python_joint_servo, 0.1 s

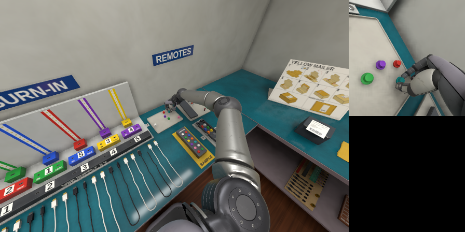R joints 101 55 51 62 -51 -32 -28, 609 -363 21, 0 0 -100, 96 28 0, 4, tips 12 27 105, 13 51 106, 5 37 62, -8 34 55. Torso joints 718. Base. Head -36 47. Camera 115 -49 591, 55 -40 -73, -59 -81 0
arm.servo_j([1.755, 0.966, 0.887, 1.088, -0.892, -0.559, -0.493])
arm.gripper.move(0.004)
arm.move_thumb(0.012, 0.027, 0.105)
arm.move_index(0.013, 0.051, 0.106)
arm.move_middle(0.005, 0.037, 0.062)
arm.move_ring(-0.008, 0.034, 0.055)
torso.move(0.718)
base.move(0.000, 0.000, 0.000)
head.move(-0.630, 0.817)

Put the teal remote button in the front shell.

arm.servo_j([1.754, 0.966, 0.888, 1.087, -0.892, -0.559, -0.494])
arm.gripper.move(0.000)
arm.move_thumb(0.013, 0.030, 0.103)
arm.move_index(0.013, 0.048, 0.104)
arm.move_middle(0.005, 0.037, 0.061)
arm.move_ring(-0.008, 0.034, 0.054)
